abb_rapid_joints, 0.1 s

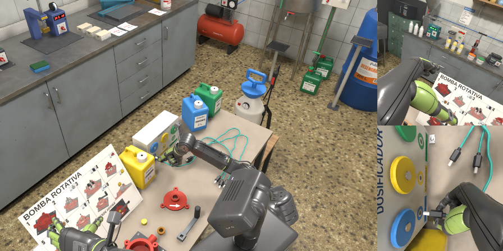R joints 54 27 -39 86 42 -90 143, 631 -155 59, 52 64 -57, 5 -69 -72, 3, tips 13 35 124, 16 61 125, 7 45 62, -10 43 56, -22 42 51. L joints 30 87 37 144 75 -101 117, 336 340 405, 79 -33 -52, -48 -86 -18, 96, tips 15 12 123, 21 -106 124, 4 -106 125, -13 -107 122, -28 -104 102. Torso joints 350. Base. Camera -193 432 1180, 55 -50 -66, -64 -76 4
T_ROB_R: MoveAbsJ [53.8,26.7,-39.4,86.1,41.6,-89.5,142.6], vmax, fine, tool0;
T_ROB_R: g_MoveTo 3.3;
T_ROB_R: Set_thumb [12.6,34.9,124.0];
T_ROB_R: Set_index [16.2,61.5,125.1];
T_ROB_R: Set_middle [6.5,44.9,62.4];
T_ROB_R: Set_ring [-10.4,43.2,55.7];
T_ROB_R: Set_little [-22.3,42.3,50.8];
T_ROB_L: MoveAbsJ [29.8,86.7,37.1,143.6,75.5,-100.6,117.2], vmax, fine, tool0;
T_ROB_L: g_MoveTo 96.0;
T_ROB_L: Set_thumb [15.0,12.0,123.1];
T_ROB_L: Set_index [21.1,-105.6,124.2];
T_ROB_L: Set_middle [3.9,-106.2,125.3];
T_ROB_L: Set_ring [-12.6,-106.9,121.5];
T_ROB_L: Set_little [-28.1,-104.4,102.2];
Set_torso [350.1];
Set_base [0.0,0.0,0.0];

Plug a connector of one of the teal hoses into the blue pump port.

T_ROB_R: MoveAbsJ [54.0,26.6,-39.5,85.6,41.6,-89.4,142.4], vmax, fine, tool0;
T_ROB_R: g_MoveTo 0.0;
T_ROB_R: Set_thumb [15.9,46.8,120.5];
T_ROB_R: Set_index [17.4,50.3,121.7];
T_ROB_R: Set_middle [6.5,44.3,63.3];
T_ROB_R: Set_ring [-10.5,43.3,55.4];
T_ROB_R: Set_little [-21.8,41.8,50.9];
Set_base [0.0,0.1,0.0];
